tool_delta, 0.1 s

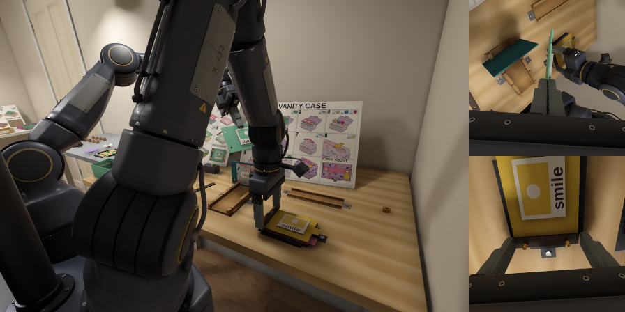R 65 342 497, 0 100 0, -55 0 -83, 92. L 5 144 710, 28 77 -58, 33 -64 -69, 1. Base. Camera 369, -2 33 94, 100 7 0

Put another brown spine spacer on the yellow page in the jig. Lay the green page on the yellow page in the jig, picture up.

R500500501500500500513 L500500500500500500499 B500500500
